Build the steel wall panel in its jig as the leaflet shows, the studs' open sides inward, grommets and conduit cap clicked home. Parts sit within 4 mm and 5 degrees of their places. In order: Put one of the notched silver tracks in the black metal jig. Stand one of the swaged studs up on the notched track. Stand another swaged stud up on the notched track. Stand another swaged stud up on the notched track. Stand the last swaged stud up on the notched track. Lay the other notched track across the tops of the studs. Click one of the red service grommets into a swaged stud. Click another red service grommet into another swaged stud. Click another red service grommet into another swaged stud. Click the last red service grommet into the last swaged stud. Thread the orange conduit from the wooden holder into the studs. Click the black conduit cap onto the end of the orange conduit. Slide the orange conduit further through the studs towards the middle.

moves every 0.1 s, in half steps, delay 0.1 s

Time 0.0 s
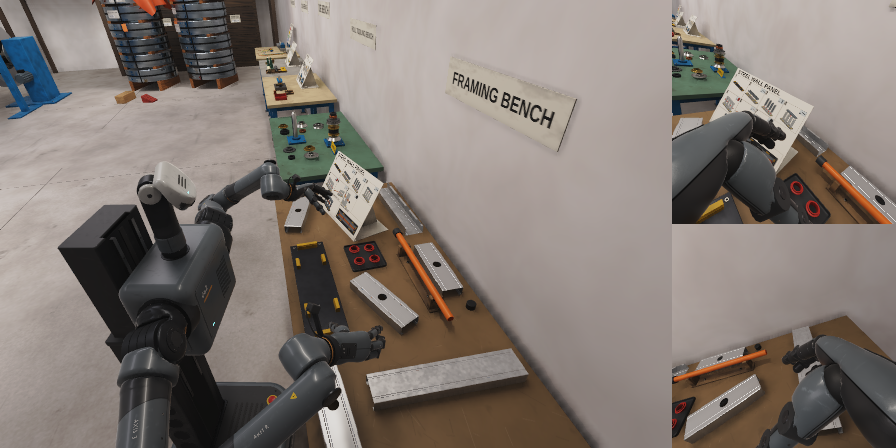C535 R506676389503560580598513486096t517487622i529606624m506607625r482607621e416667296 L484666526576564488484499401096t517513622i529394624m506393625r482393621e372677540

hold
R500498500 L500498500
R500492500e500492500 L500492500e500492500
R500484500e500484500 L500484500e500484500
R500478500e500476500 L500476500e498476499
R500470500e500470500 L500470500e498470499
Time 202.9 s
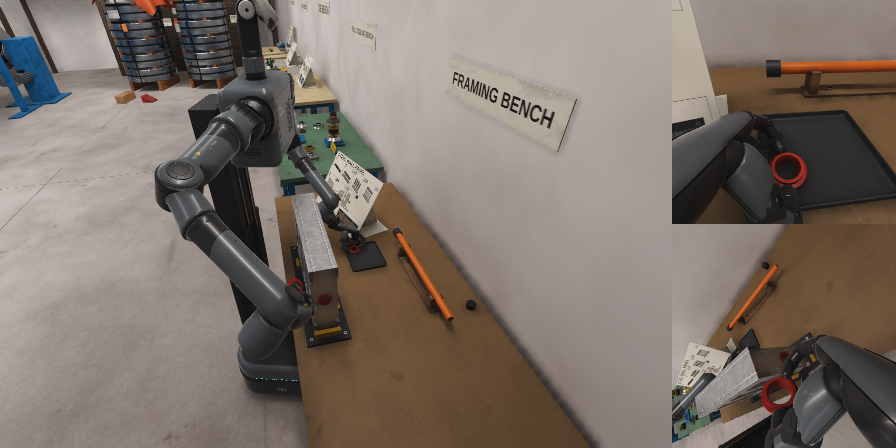C535 R467652402474511596561579507023t517519608i526573609m506545567r487541559e415584411 L511742550516581444408492461023t517481608i526427609m506456569r487459560e442643622

L500480500t500498500r500499500
L500476500i500504499
L500470500
L498468499
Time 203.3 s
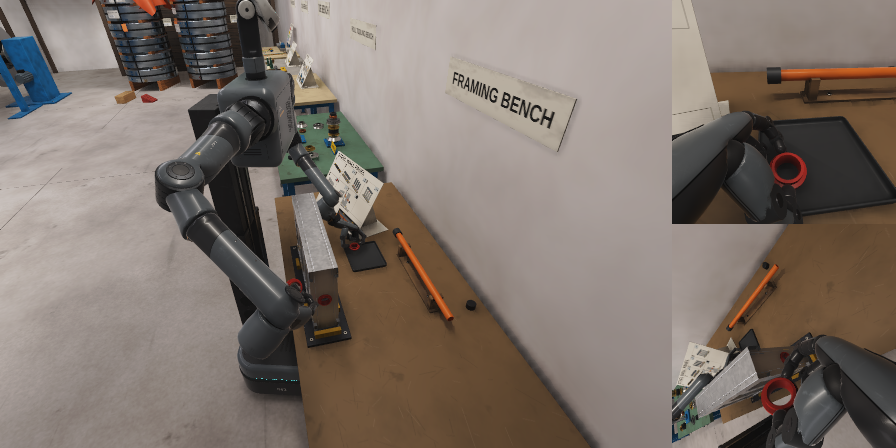C535 R467652402474511596561579507023t516519608i526572609m506544568r487541560e415584411 L511738550516581444408492461023t517481608i526427609m506456567r487458560e442642625

L498478499
hold
hold
hold
L499476513501498498500
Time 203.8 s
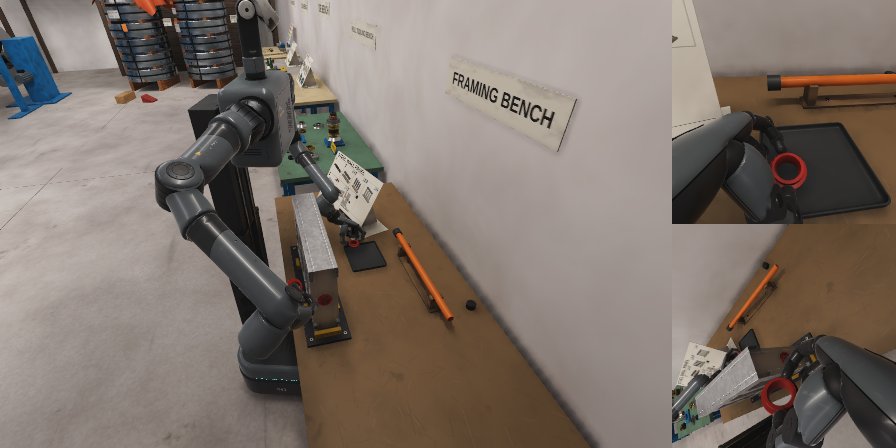C535 R467652402474511596561579507023t516519608i526572609m506544568r487541560e415584411 L511734550516582444408492461023t517481608i526427609m506456567r487458560e442640628

L495450529501494494500e466480529
Rt502503499 L485440551502488488500t501497499
L477442570503486483500t501496499i500504499
L469448581499482481500m500499499r500500499
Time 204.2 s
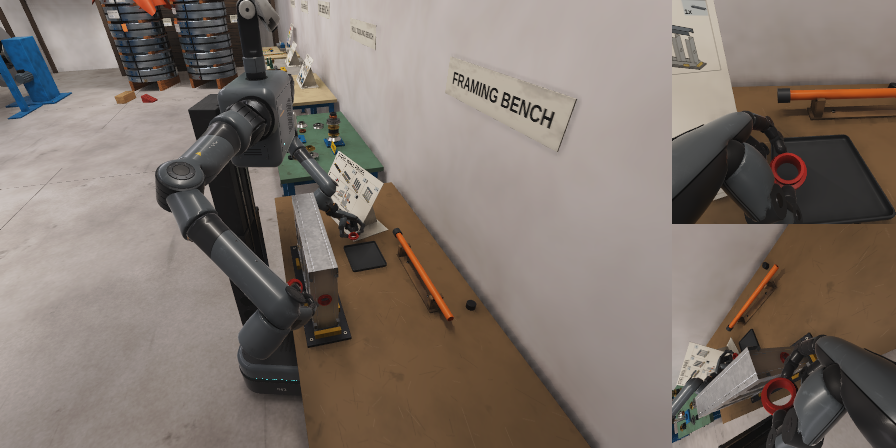C535 R467652402474511596561579507023t516519608i526572609m506544568r487541560e415584411 L510725556522581446410496457023t517481608i526427609m506456567r487458560e435636633

L462456584497480480500t501495499i500505499m500499498r500499498
L454468582495480481500i499506498
L447478578491480484500t501494498m500500498r500499498
L441488570486482488500m500500498
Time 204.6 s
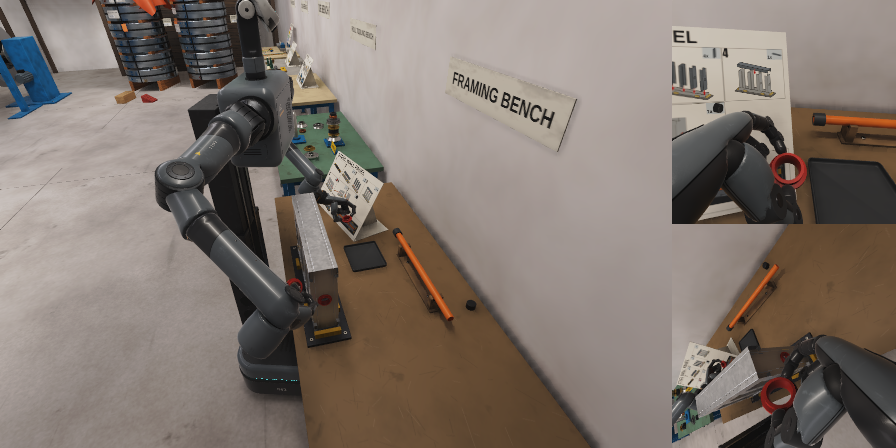C535 R467652402474511596561579507023t517518608i526572609m506544568r487541560e415584411 L503716573539576449416506446023t517481608i526427609m506455565r487458558e416627638

L439496557482484492500t501493498i499507498
L437504547480486496500r500500499
L434510541477488501500
L430514532474490506500
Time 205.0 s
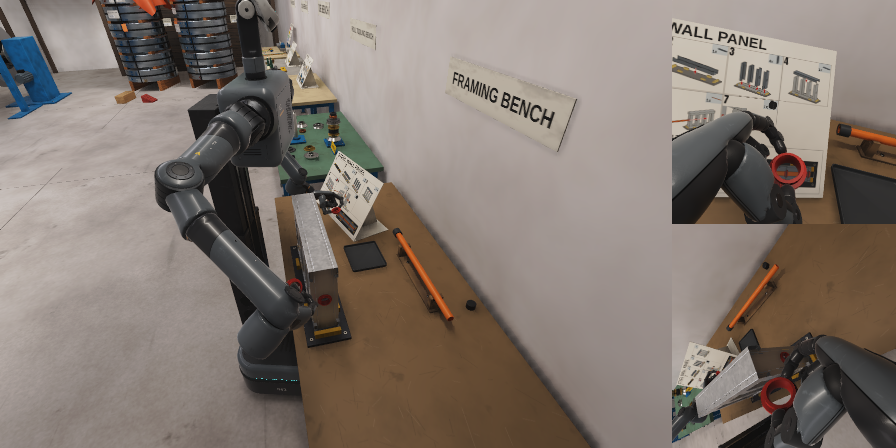C535 R467652402474511596561579507023t517518608i526572609m506544568r487541560e415584411 L490714586549567445424503436023t516481608i526427610m506455564r486457557e403618637

L427516524471492511500t502495499i500506498
L428516515469496515500t502497500i500504499m500500501r500500501
L430516511470498518500t502497499m500500502r500501502
L435512505471500520500m500500503r500501503
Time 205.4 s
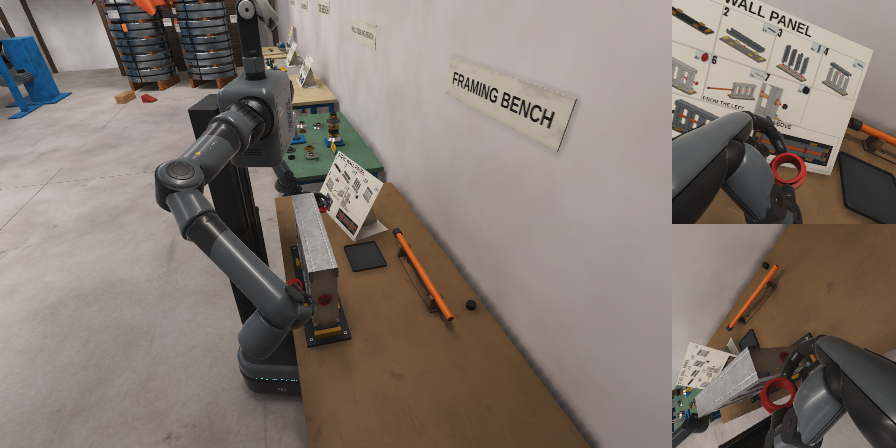C535 R467652402474511596561579507023t517518608i526572609m506544568r487541560e415584411 L474717591547558434428483433023t517481608i526427610m506455564r486457557e400612640

L439508503471502523500
L443502500473504524500
L445496499473506524500
L447490500475506525500
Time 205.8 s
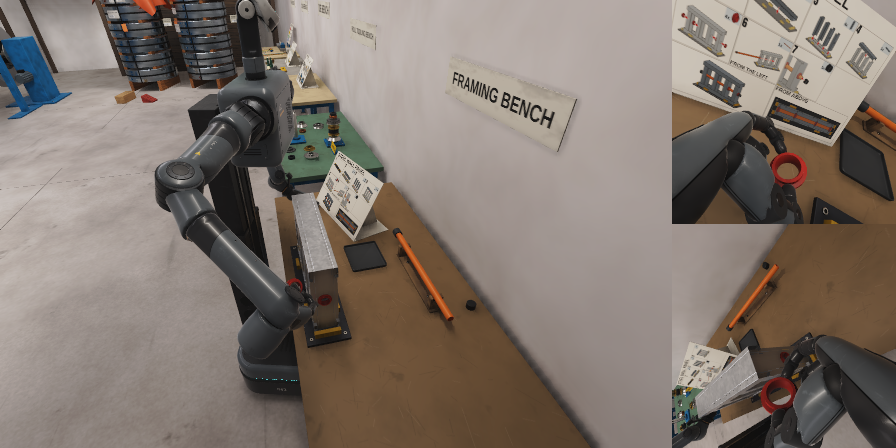C535 R467652402474511596561579507023t517518608i526572609m506544568r487541560e415584411 L460718592538550422432458440023t517481608i526427610m506455566r487458559e402606646

L449484501477506526500t500497499m500501501
L450474504477506526500
L450464507477506526500i499505498
L454458509479502521500t501496499m500500499
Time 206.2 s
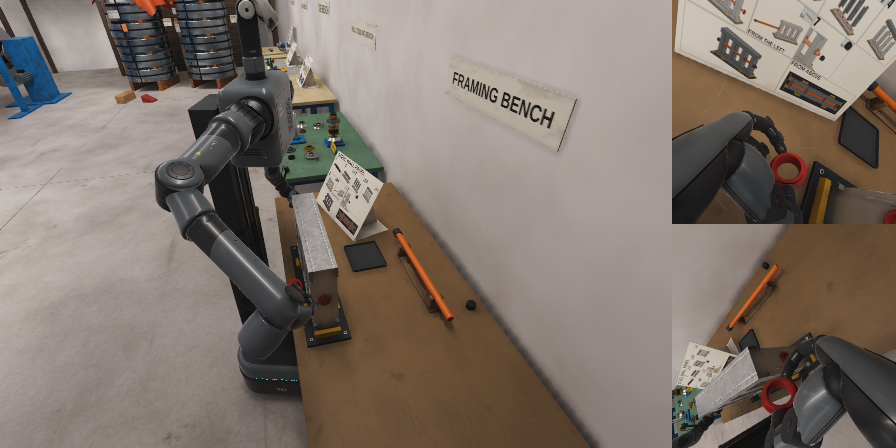C535 R467652402474511596561579507023t517518608i526572609m506544568r487541560e415584411 L448714592525541412441435452023t517481608i526427610m506456567r487458559e408598653

L463460509483500514500t501495499i499506498m500499498r500500499
L479474504489500508500i499507498r500499498
Lt501494499m500499498
Lm500500498r500499498
